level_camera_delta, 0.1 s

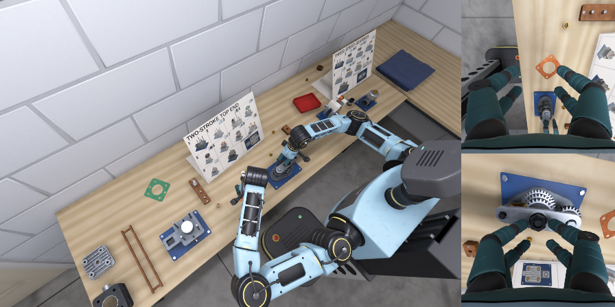R 313 953 473, 0 100 0, -68 0 -73, 28, tips 18 -22 131, 19 22 131, -19 21 131, -19 -21 131. L 106 848 246, 0 100 0, -60 0 80, 53, tips 19 35 131, 19 -35 131, -19 -35 131, -19 35 131. Base. Camera 1068, 4 88 46, 100 -4 0

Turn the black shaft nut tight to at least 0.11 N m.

R498499498500489501499t500500500i500500500m500501500r500500500 L500500500500500500499t500500500i500500500m500500500r500501501
